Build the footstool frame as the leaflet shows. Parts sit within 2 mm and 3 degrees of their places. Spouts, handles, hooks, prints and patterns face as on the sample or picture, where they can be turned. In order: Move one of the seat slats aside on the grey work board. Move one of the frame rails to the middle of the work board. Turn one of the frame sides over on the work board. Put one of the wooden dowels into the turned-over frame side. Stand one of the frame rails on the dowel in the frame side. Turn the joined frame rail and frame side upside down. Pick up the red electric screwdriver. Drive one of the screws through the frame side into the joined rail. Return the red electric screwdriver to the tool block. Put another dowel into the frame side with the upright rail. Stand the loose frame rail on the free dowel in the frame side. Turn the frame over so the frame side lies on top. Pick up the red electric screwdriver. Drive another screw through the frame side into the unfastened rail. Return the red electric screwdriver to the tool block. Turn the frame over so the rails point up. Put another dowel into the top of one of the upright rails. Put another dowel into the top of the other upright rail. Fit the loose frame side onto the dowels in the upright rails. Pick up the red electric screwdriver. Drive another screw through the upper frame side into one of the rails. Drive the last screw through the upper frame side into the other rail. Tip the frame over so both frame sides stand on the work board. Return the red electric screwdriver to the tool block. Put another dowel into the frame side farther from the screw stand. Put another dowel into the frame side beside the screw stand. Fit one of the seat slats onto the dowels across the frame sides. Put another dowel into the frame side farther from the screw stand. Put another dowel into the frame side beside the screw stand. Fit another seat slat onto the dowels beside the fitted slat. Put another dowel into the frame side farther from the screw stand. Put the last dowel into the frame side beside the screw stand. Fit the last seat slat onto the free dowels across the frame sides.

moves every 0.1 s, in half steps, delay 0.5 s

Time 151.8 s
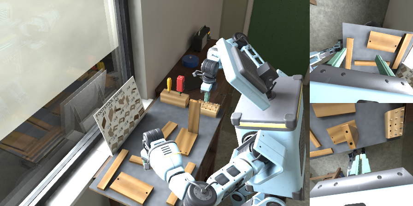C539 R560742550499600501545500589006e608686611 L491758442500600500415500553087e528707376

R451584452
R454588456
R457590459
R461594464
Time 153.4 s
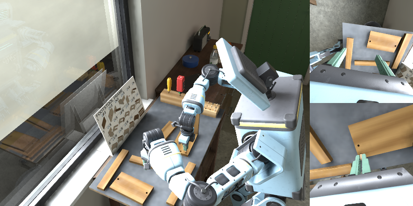C539 R531798514499600500545500589006e568715576 L491757443500600500415500553087e528706376

hold
R501506498
R504510495
R504514495
R501514498
R500516500
R500516500
R500516500
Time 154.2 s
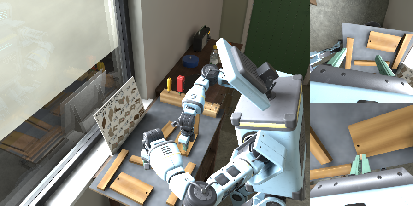C539 R531798514499600500545500589006e568715576 L491757443500600500415500553087e528706376

R500520500
R500522500
R500524500e498506495
hold
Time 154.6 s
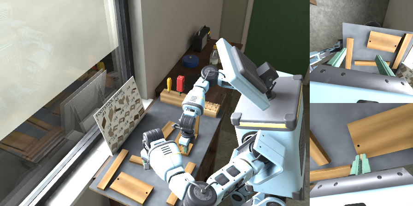C539 R531801513499600500545500589006e568717575 L491757443500600500415500553087e528706376

hold
R502524501
hold
R502522501
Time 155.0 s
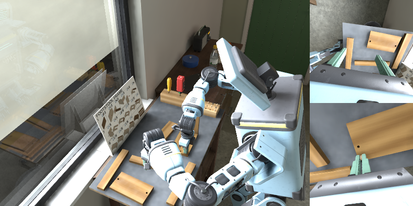C539 R531803513499600500545500589006e567718575 L491757443500600500415500553087e528706376

R500512500
R502502501500500500516
R502500501
R500500500
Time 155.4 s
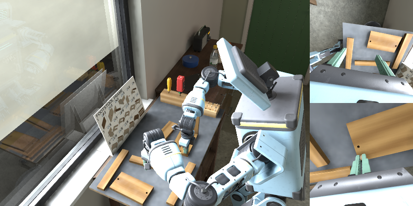C539 R531803513499600500545500589006e567717574 L491757443500600500415500553087e528706376

hold
R501498498 L500502504
R500488500 L501510522
R499474502 L504516541
R497452507 L504516550
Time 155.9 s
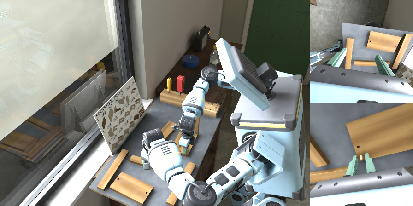C539 R531803513499600500545500589022e567718575 L490757443500600500415500553087e528707376

R494432513 L505516553
R484420532 L504516552
R475418552e522452534 L505518554
R467422571 L505524568e471484553
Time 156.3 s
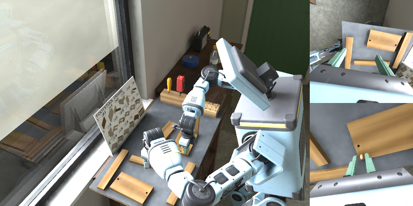C539 R531801513499600500545500589022e567717575 L491758446500600500415500553087e527706377

R465432581 L507528584
R462438586501500498500 L508532597
R462442588 L508534602
R469448591 L509534600
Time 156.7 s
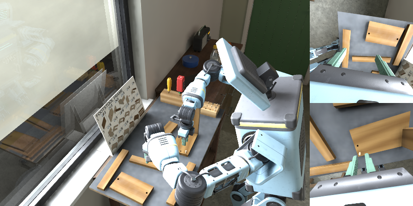C539 R529786518498600500545501589022e570710579 L492762457500600500415500553087e521704385

R481456599e534484541 L509534600
R501470603e542486549 L508534602e481506599
R519482606e551496557 L510534602501500503500
R538498604e562502564 L510534602
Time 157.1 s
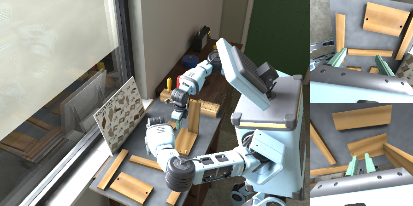C539 R521771536499600500545500589022e576702588 L494768476500600499415501553087e514702400

R552514595500498500500e565502561 L509536600
R564524584 L510536598
R573530578 L511536601
R579538574 L510538602
